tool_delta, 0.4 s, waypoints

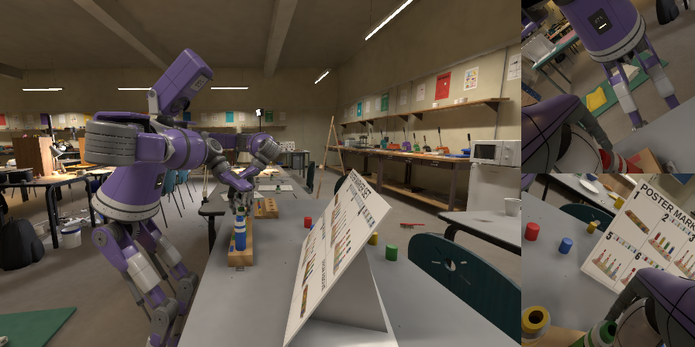R -65 234 730, -1 100 0, 95 0 -31, 18, tips 15 22 124, 15 66 126, 6 45 63, -10 42 56. L -72 235 896, 0 100 0, 100 0 10, 16, tips 16 -25 125, 15 -68 126, 7 -45 63, -10 -43 56. Base. Camera 1181, 0 15 99, 100 1 0

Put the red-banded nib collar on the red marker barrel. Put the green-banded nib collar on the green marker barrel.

R499498500500500413508t500496500i500509499m500499506r500499505 L499499500500500414509t500506500i500492500m500501506r500501505 B500500500
